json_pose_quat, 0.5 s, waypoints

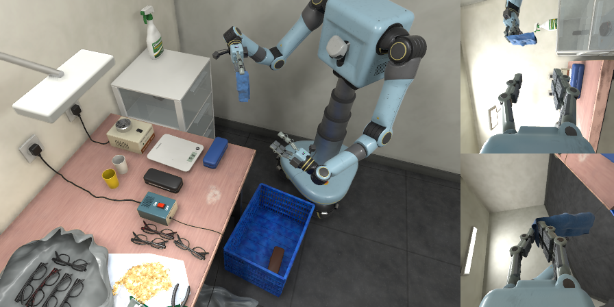R 561 -80 1076, 30 93 -21, -13 -18 -98, 3. L 520 160 884, 36 -90 26, 21 -20 -96, 57. Camera 1113 885 1840, -30 -59 -75, -89 46 -1
{"right": {"position": [0.561, -0.080, 1.076], "rotation": [0.624, -0.764, 0.148, -0.078], "gripper": 0.003}, "left": {"position": [0.520, 0.160, 0.884], "rotation": [0.198, -0.079, 0.603, -0.769], "gripper": 0.057}}

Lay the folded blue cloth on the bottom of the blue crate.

{"right": {"position": [0.528, 0.052, 1.092], "rotation": [0.705, -0.704, -0.058, 0.062], "gripper": 0.000}, "left": {"position": [0.513, 0.126, 0.942], "rotation": [0.097, -0.039, 0.405, -0.909]}}
